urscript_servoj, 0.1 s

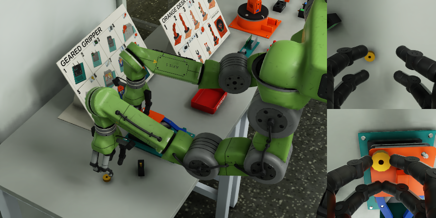R joints -22 23 38 42 133 130 -113, 579 4 947, 0 0 -100, -3 -100 0, 19, tips 18 -17 147, 18 17 147, -18 6 142, -18 -6 142. L joints 6 -1 56 58 117 151 20, 531 244 973, 0 0 -100, 1 100 0, 34, tips 19 25 147, 18 -25 147, -18 -24 147, -18 25 146. Torso joints 782. Base. Camera -108 1068 2130, 36 -65 -67, -88 -48 0
servoj([-0.3866, 0.4001, 0.6716, 0.7342, 2.3196, 2.2663, -1.9702]) # right
rq_move(217) # right
set_thumb([0.018, -0.017, 0.147]) # right
set_index([0.018, 0.017, 0.147]) # right
set_middle([-0.018, 0.006, 0.142]) # right
set_ring([-0.018, -0.006, 0.142]) # right
servoj([0.1055, -0.0113, 0.9836, 1.0192, 2.0498, 2.6389, 0.3568]) # left
rq_move(186) # left
set_thumb([0.019, 0.025, 0.147]) # left
set_index([0.018, -0.025, 0.147]) # left
set_middle([-0.018, -0.024, 0.147]) # left
set_ring([-0.018, 0.025, 0.146]) # left
set_torso([0.782])
set_base([0.000, 0.000, 0.0000])

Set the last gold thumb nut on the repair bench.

servoj([-0.3861, 0.4010, 0.6867, 0.7294, 2.3067, 2.2865, -1.9799]) # right
rq_move(248) # right
set_thumb([0.018, -0.004, 0.140]) # right
set_index([0.018, -0.004, 0.138]) # right
set_middle([-0.018, -0.001, 0.138]) # right
set_ring([-0.018, 0.002, 0.138]) # right
servoj([0.1053, -0.0121, 0.9842, 1.0199, 2.0496, 2.6391, 0.3567]) # left
set_middle([-0.018, -0.025, 0.147]) # left
set_ring([-0.018, 0.025, 0.147]) # left
